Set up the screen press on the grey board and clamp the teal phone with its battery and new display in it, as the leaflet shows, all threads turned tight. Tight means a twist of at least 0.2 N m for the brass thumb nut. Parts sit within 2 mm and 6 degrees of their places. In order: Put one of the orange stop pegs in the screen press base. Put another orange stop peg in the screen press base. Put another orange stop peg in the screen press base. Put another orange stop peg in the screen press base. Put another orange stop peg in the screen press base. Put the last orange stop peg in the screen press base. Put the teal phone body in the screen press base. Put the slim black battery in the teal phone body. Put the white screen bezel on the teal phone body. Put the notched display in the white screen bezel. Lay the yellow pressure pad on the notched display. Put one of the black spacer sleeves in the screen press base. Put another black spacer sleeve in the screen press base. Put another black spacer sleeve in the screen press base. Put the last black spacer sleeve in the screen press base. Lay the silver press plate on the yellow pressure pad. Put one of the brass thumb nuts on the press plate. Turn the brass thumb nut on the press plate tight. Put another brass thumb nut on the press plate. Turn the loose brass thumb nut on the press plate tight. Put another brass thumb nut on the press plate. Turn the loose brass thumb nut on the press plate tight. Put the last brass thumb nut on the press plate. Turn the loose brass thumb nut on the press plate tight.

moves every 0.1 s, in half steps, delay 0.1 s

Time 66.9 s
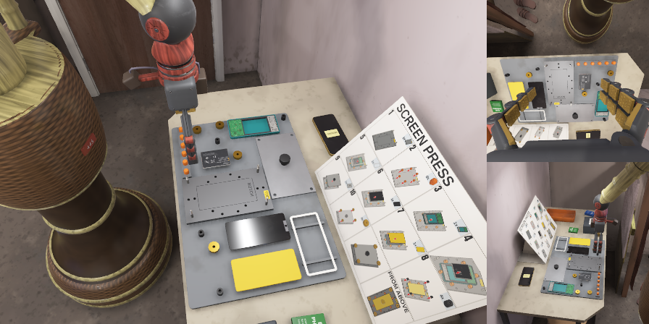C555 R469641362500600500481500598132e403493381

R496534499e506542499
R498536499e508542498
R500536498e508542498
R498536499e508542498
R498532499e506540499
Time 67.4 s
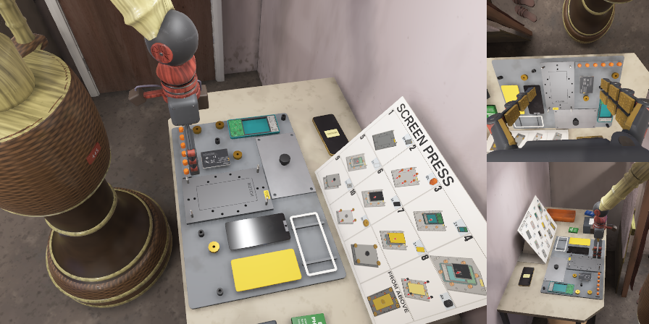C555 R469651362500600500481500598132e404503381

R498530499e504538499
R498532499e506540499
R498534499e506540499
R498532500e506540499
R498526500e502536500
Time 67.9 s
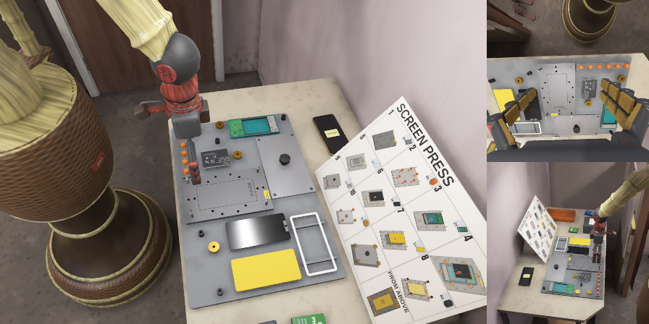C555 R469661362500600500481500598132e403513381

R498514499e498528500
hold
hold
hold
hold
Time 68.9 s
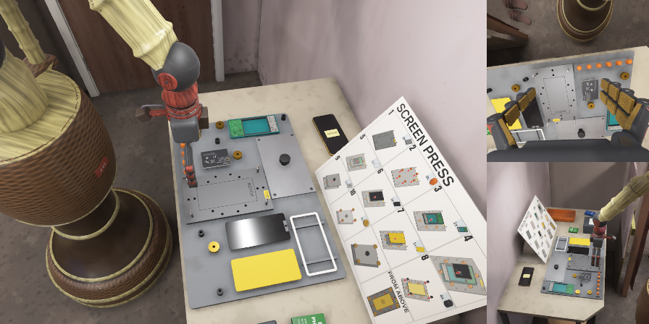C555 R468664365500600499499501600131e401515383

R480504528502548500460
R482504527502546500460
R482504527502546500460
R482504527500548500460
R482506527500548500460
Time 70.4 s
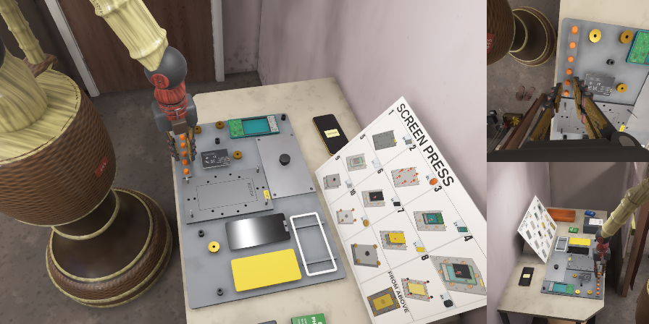C555 R460679379500600500597500526024e406520387

hold
R498496500500502500500
hold
hold
hold
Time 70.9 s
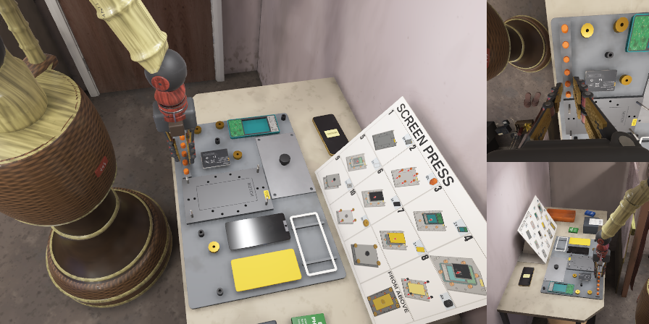C555 R460679380500600500598500517024e407520387

R497512497
R497524497
R497526497502500500500
R498516499
R498506499
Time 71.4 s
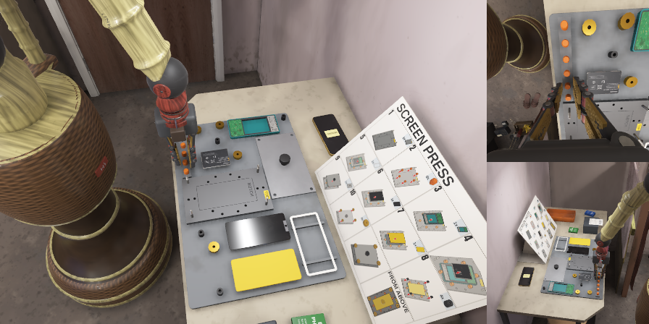C555 R460685379500600501598500517024e410523386

hold
hold
R498496499500500500483
hold
hold
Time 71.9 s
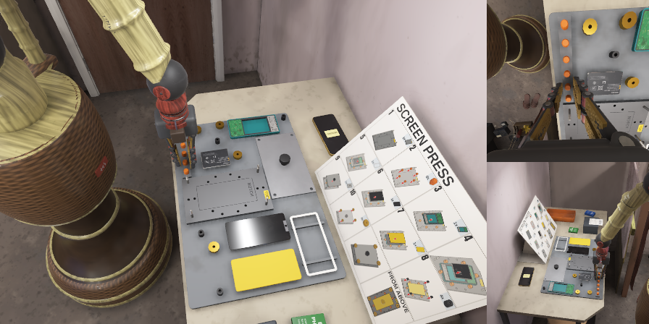C555 R460685379500600501598500517023e411523386

hold
hold
hold
hold
hold
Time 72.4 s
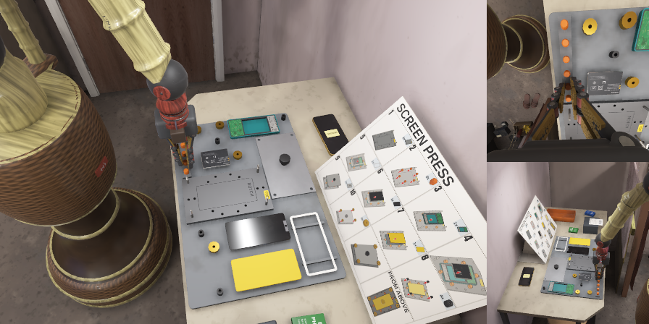C555 R460685379500600501598500517012e411523386

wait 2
R498476499
R503454495
R521438476
R541442457
R559468441500500500500
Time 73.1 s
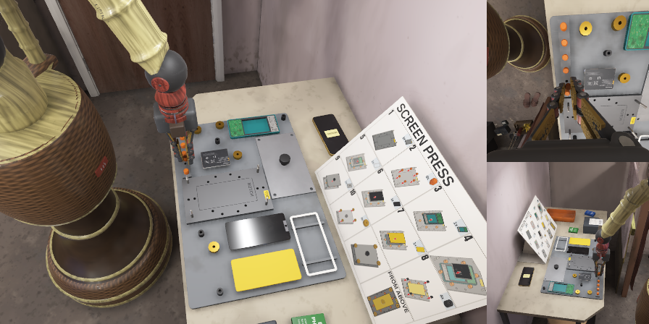C555 R462675376501600501598499517012e405519385

R565500438
R551524450
R531534467
R511530485
R499520494
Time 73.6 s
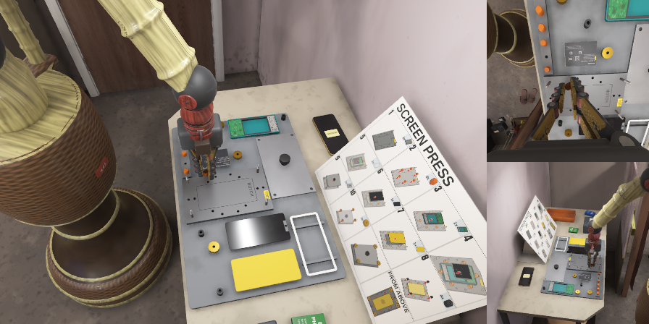C555 R476679364500600501598500517012e415526379

R496508499
hold
hold
hold
hold
R500502500
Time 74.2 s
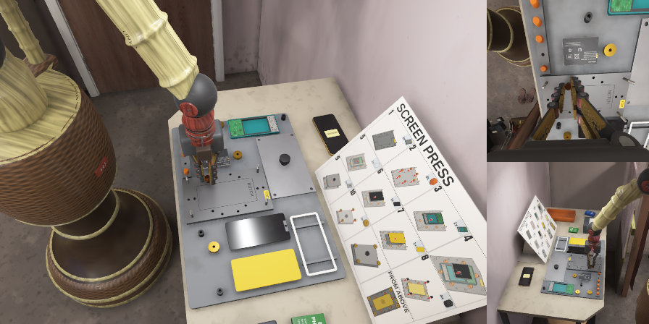C555 R476681364501600500598499518012e416526379

R500506500500498500500
R498508499500486500500
R498506499500472500500
R498508499500464500500
R498512499500466500500
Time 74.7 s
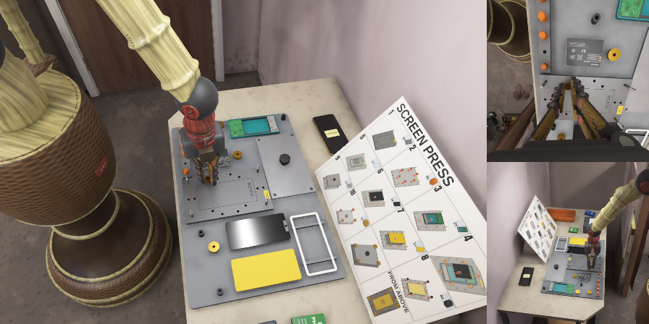C555 R476683364500600500594500534012e418528378

R498506499500480500500
R498500499500492498500
hold
hold
R498500500500500500510
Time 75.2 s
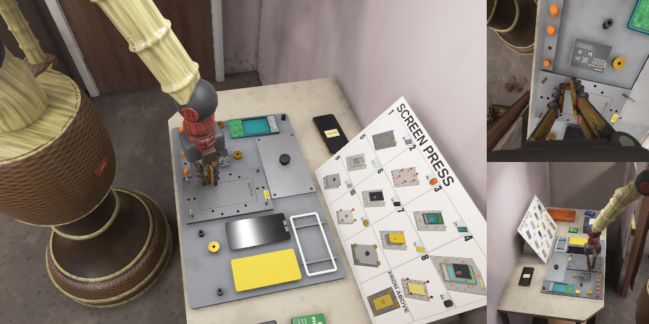C555 R476684364501600500590500543011e418528378

R498500500500500500509
hold
hold
hold
hold
hold
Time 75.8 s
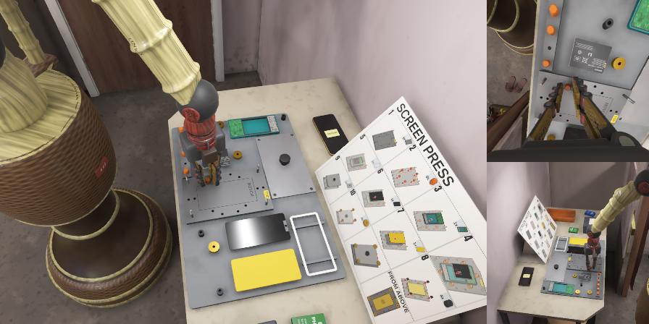C555 R476685364500600500590500543021e418529378

R498496499
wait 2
R498478499500500500503
R494456500500498500500
R479434507500494500500
R457432519500490500500
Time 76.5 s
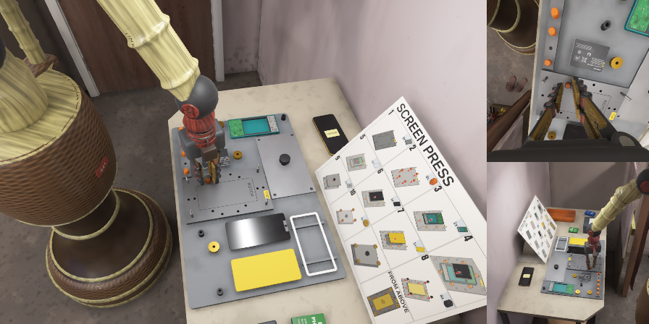C555 R475679364500600500590500544021e413524380

R441458529500490500500
R434494533502490501500
R449524526502488501500
R470534514500488502500
R485532506500490502500
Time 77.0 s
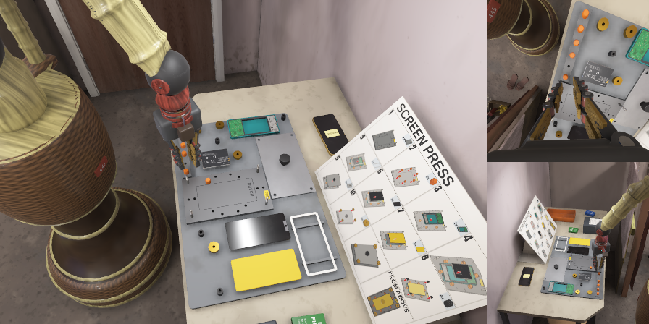C555 R462675371501600500585499553024e405520383

R492520502500490500500
R496506499
hold
hold
hold
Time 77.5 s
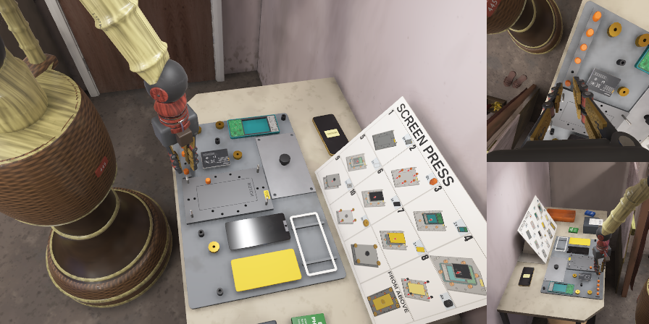C555 R461679372500600500582500557024e407521383

hold
R500512498
R498526499
R498526499
R498516499
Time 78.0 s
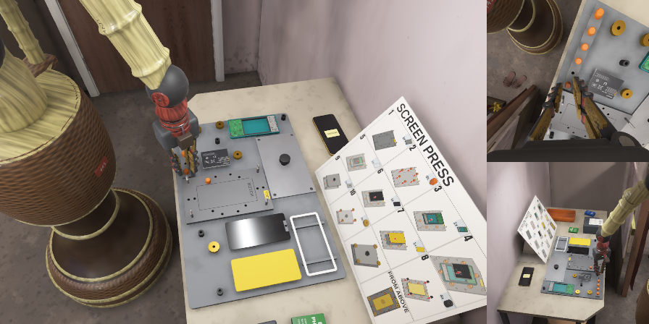C555 R461684372500600500582500557024e410523382

R498506499
hold
hold
R498496499500500500483
hold
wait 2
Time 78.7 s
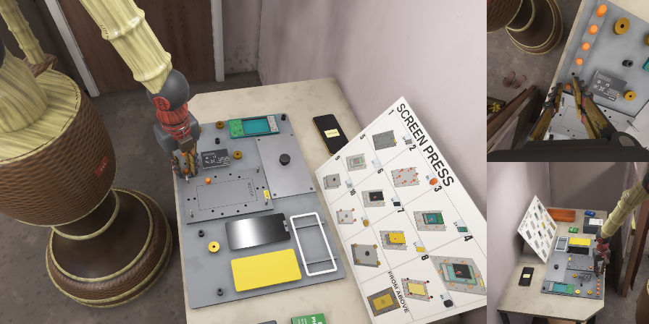C555 R461685371500600500582500557024e411524382

hold
hold
hold
hold
hold
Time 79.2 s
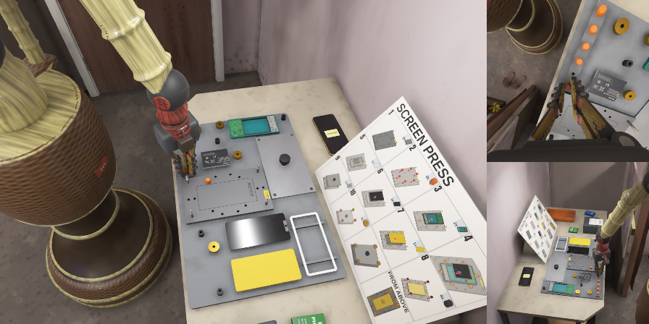C555 R461685371500600500582500557012e411524382

hold
R498476500
R504454499
R530446495
R560454491
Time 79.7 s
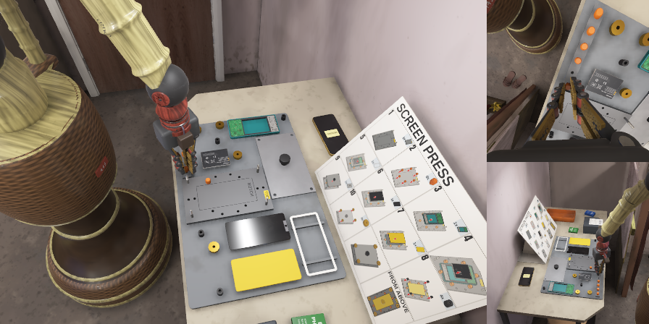C555 R462679372501600500582500557012e407521383

R590472487
R604490486
R602502486
R592508487
R572514490
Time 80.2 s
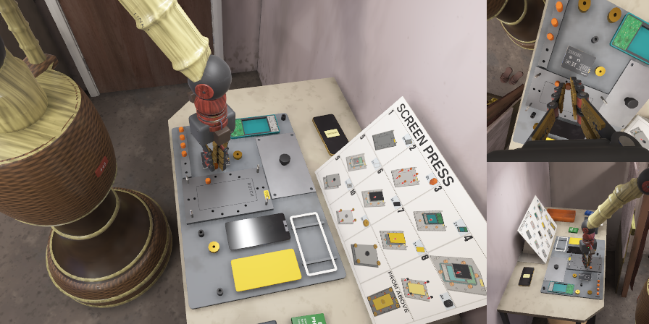C555 R486675369499600500582501557012e421528382

R552522493
R528522495
R510516498
R500506498
R498500499
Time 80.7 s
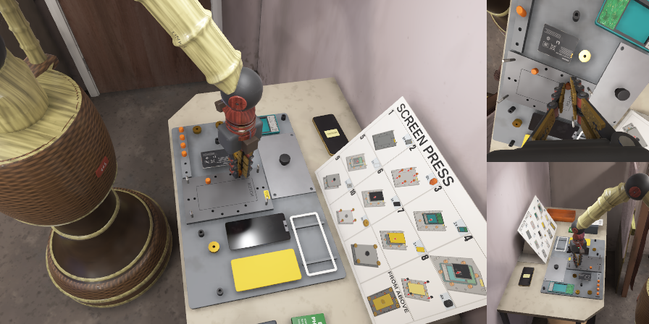C555 R497681368500600500582500557012e427533381

hold
hold
hold
R498500499
R498504499500496500500
R498508499500484500500
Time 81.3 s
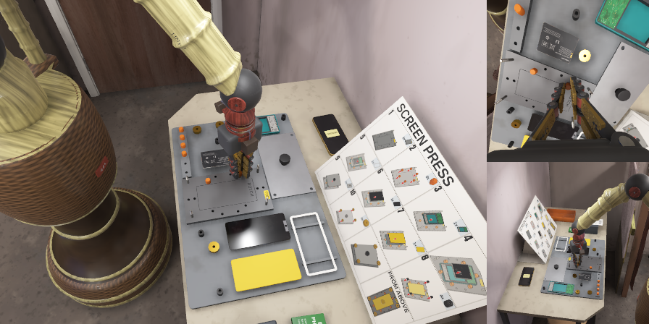C555 R497681368500600500582500557012e428534381

R498508500500472500500
R498508500500466500500
R498512499500468500500
R498508499501478498500
hold
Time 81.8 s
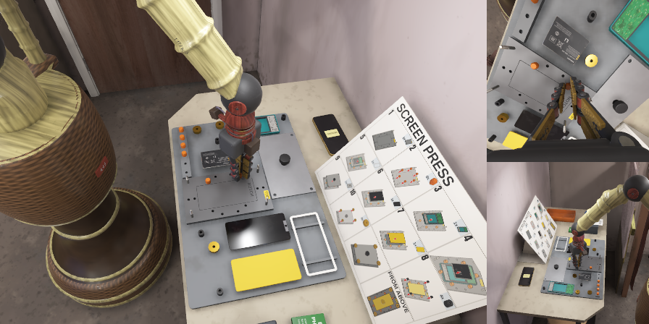C555 R497684368500600500565500576012e429536380

hold
hold
R498500499500500500510
R498500499500500500509
hold
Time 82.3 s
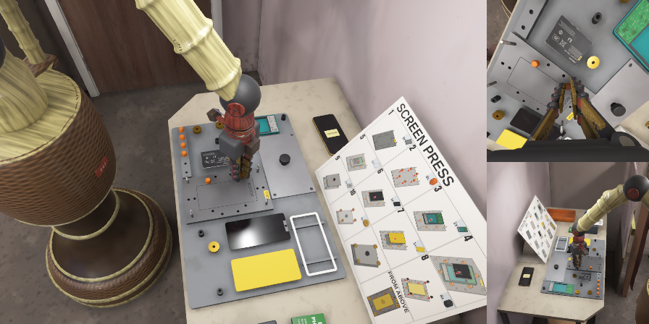C555 R496684368500600500564499577012e429536380

hold
hold
hold
hold
hold
R496474499500504500500
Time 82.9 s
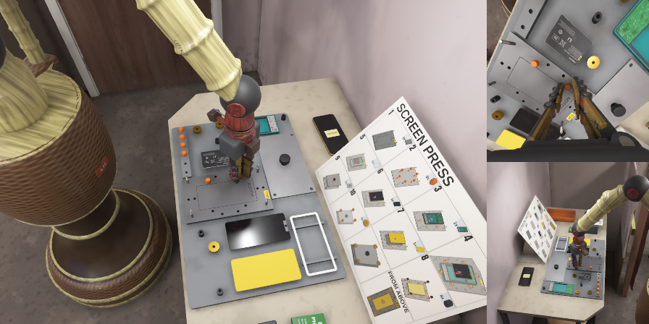C555 R497685368500600500564499577021e429536380

R490454502500508500503
R470448514500520500500
R443458527500532500500
R426472533500538500500
R423486536500538500500
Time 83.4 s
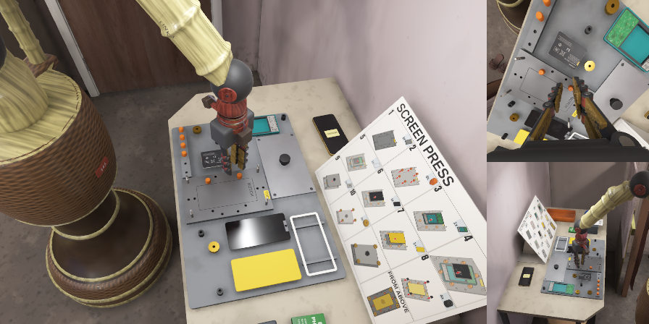C555 R489675372501600500576499565024e418526384

R421496537500538502500
R423496536500538502500
R421500537502538501500
R423502536502538501500
R430508532500538502500
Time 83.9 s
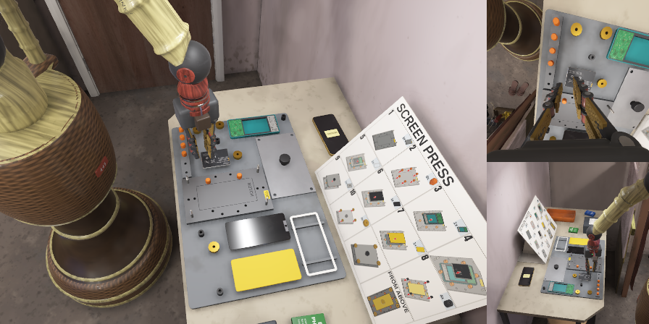C555 R468675381501600500594499534024e407520389

R445514526500538502500
R465518515500538502500
R483516506502536500500
R494508501502524500500
hold
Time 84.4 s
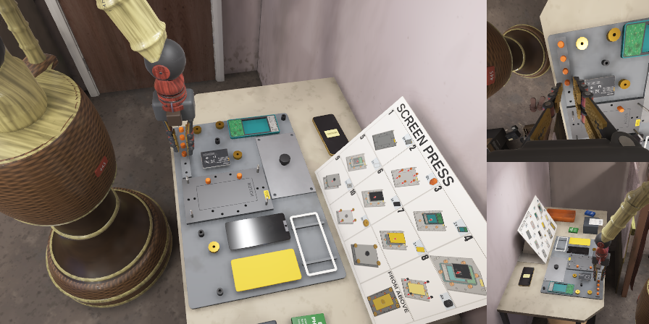C555 R458679387500600500600500501024e405520391

hold
hold
R498496499
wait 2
R498512499
R498524499
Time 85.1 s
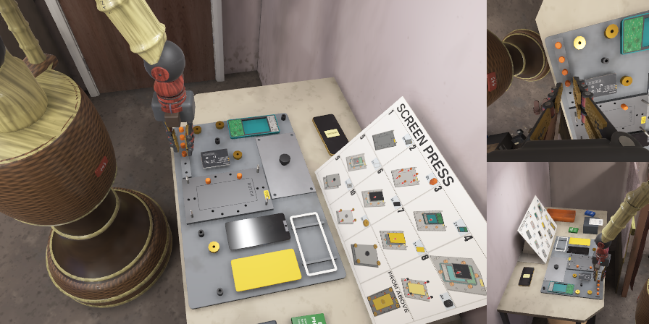C555 R458680387500600500600500500024e406520390

R496526499
R498516499
R498506499
hold
hold
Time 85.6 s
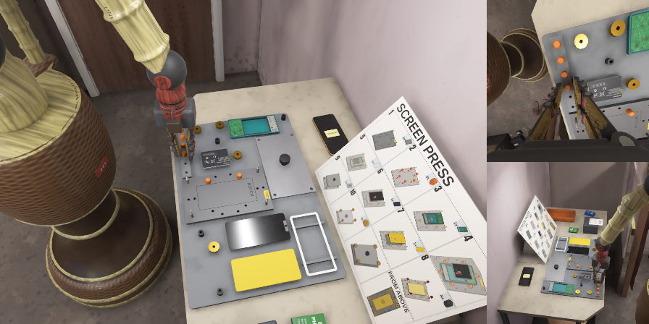C555 R458685386500600500600500500024e409523390

R496496499500500500483
R498498499
hold
hold
hold
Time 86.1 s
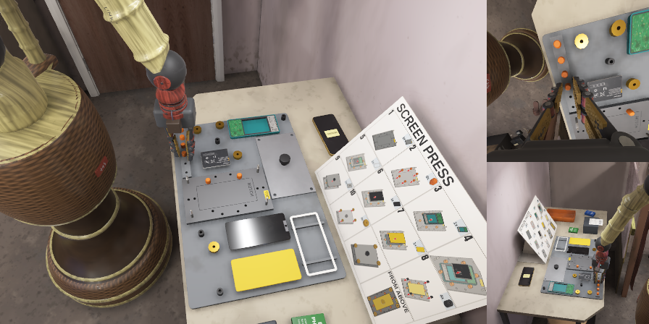C555 R458685386500600500600500500023e410523390

hold
hold
hold
R498496499
hold
